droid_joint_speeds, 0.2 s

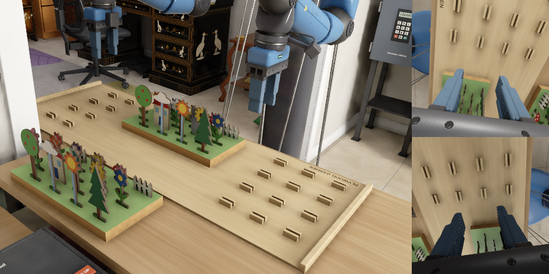R joints 16 5 110 0 -113 -108, 440 -317 185, 2 -1 -100, -100 -3 -2, 50. L joints -2 3 111 0 -113 -87, 448 205 184, 2 -1 -100, 100 3 2, 50. Torso joints 845. Base. Camera 1197 602 516, -72 -52 -45, -61 79 5

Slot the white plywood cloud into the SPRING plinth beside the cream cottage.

[-0.01, 0.00, 0.01, 0.00, 0.00, 0.01, 0.46, 0.01, 0.00, 0.00, 0.00, 0.00, -0.01, 0.46, 0.000, 0.000, 0.000, 0.00]
